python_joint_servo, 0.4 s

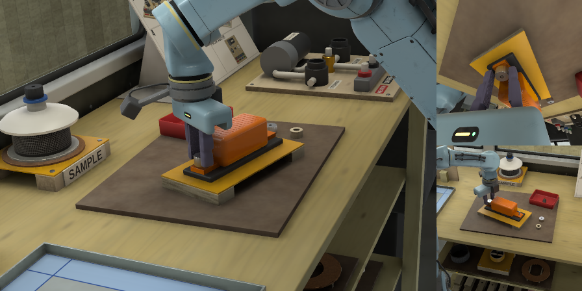R joints -29 34 -51 96 8 75 71, 565 -48 927, 1 0 -100, 84 -55 1, 27. Torso joints 395. Camera 96 807 1331, 42 -83 -38, -90 -43 -6
arm.servo_j([-0.502, 0.592, -0.895, 1.677, 0.139, 1.315, 1.246])
arm.gripper.move(0.027)
torso.move(0.395)

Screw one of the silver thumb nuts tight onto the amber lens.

arm.servo_j([-0.382, 0.517, -0.663, 1.679, 0.014, 1.252, 0.655])
